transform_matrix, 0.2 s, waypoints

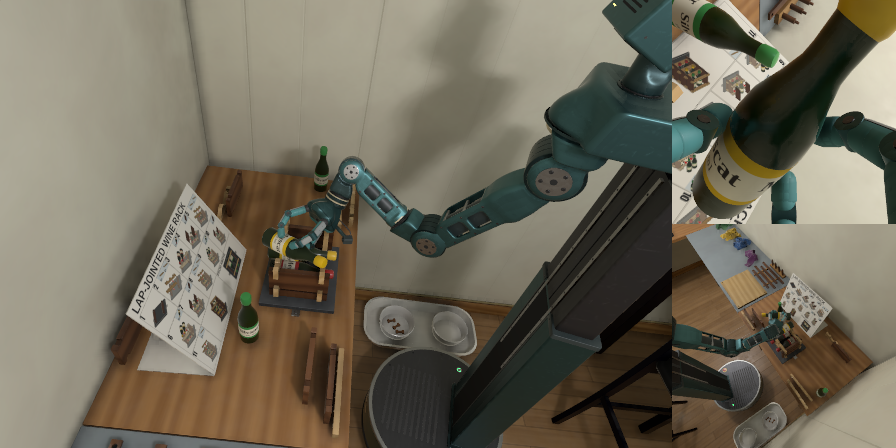R 590 92 260, 50 81 -29, 22 21 95, 51, tips 0 -47 152, 24 14 149, -24 14 149. Base. Camera 359 739 1026, 13 -70 -71, -96 -28 10
matrix: -0.835 0.224 0.503 0.590 0.545 0.205 0.813 0.092 0.079 0.953 -0.293 0.260; gripper: 0.051; thumb: 0.000 -0.047 0.152; index: 0.024 0.014 0.149; middle: -0.024 0.014 0.149
base: 0.000 0.000 0.000

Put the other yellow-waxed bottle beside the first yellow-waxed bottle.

matrix: -0.898 0.110 0.425 0.595 0.429 0.426 0.797 0.063 -0.093 0.898 -0.430 0.260; gripper: 0.036; thumb: 0.000 -0.005 0.136; index: 0.005 -0.014 0.133; middle: -0.016 -0.007 0.141
